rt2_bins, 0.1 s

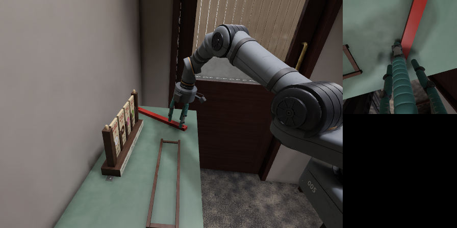R 454 -541 42, 15 -9 -98, 49 -86 16, 62. Camera 446 254 515, 5 -88 -48, -100 -8 5

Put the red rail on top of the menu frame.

0 128 128 124 128 128 128 132
